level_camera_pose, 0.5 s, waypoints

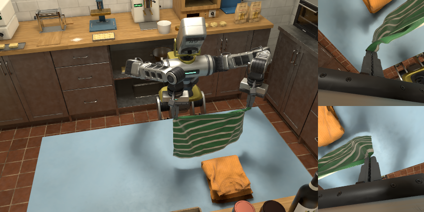R 53 793 938, 0 100 0, -100 0 0, 3. L 403 793 1003, 0 100 0, -83 0 56, 2. Base. Camera 1932, -2 62 79, 100 2 0
R513698484500600500400500500003 L601698501500600500417500556002 B500500500

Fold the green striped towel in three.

R513698484500600500400500500004 L601698501500600500417500556001
